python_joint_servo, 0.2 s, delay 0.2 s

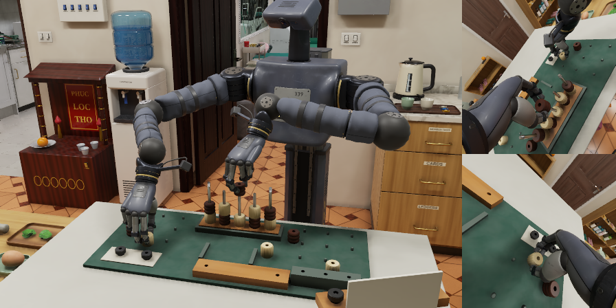R joints 75 40 -82 80 58 -55 36, 677 -204 36, 0 0 -100, 98 19 0, 26, tips 15 25 124, 24 67 125, 7 66 125, -10 40 65, -21 39 59. L joints 86 23 -81 110 54 -84 69, 517 -12 147, 0 0 -100, -96 29 0, 25, tips 15 -24 124, 24 -65 125, 6 -65 125, -10 -43 56, -22 -42 51. Torso joints 678. Base. Camera 1493 432 630, -85 -40 -35, -43 90 -2
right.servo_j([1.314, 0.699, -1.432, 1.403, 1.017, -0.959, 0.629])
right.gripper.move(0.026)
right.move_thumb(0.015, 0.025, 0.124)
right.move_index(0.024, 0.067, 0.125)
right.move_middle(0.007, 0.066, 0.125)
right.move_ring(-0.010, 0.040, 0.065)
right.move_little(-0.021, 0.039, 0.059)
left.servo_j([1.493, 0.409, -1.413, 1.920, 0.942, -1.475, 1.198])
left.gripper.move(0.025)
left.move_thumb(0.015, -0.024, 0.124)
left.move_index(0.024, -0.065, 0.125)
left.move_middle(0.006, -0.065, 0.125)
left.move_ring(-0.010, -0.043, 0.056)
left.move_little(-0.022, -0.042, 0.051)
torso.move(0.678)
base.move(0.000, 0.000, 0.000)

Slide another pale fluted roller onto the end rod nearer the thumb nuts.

right.servo_j([1.324, 0.700, -1.427, 1.410, 1.023, -0.973, 0.628])
right.gripper.move(0.011)
right.move_thumb(0.016, 0.035, 0.122)
right.move_index(0.023, 0.062, 0.124)
right.move_middle(0.006, 0.060, 0.123)
right.move_ring(-0.010, 0.040, 0.061)
right.move_little(-0.021, 0.040, 0.055)
left.servo_j([1.450, 0.410, -1.441, 1.920, 0.888, -1.447, 1.210])
left.gripper.move(0.010)
left.move_thumb(0.015, -0.035, 0.122)
left.move_index(0.023, -0.061, 0.124)
left.move_middle(0.006, -0.059, 0.123)
